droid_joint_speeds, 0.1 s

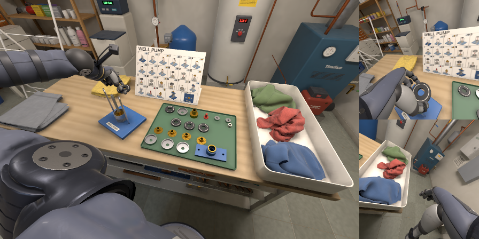R joints -21 123 22 116 89 -47 49, 516 -325 274, 0 0 -100, 100 0 0, 96, tips 15 -12 123, 21 106 124, 4 106 125, -13 107 122, -28 104 102. L joints 53 118 -62 121 66 -47 90, 396 560 226, 33 -19 -93, -51 -86 0, 33, tips 15 -14 124, 15 -80 125, 6 -45 63, -10 -42 56, -22 -41 51. Torso joints 715. Base. Head 36 47. Camera 114 47 586, 55 40 -73, 59 -81 0

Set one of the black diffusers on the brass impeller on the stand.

[-0.01, 0.00, 0.00, -0.01, 0.00, 0.00, 0.00, 0.00, 0.000, 0.000, 0.000, 0.000, 0.000, 0.000, 0.000, 0.000, 0.000, 0.000, 0.000, 0.000, 0.000, 0.000, 0.000, 0.00, 0.27, -0.22, -0.26, 0.47, 0.31, -0.55, 0.81, 0.000, 0.000, 0.000, 0.000, 0.000, 0.000, 0.000, 0.000, 0.000, 0.000, 0.000, 0.000, 0.000, 0.000, 0.000, 0.000, 0.000, 0.000, 0.00, 0.00, 0.00]
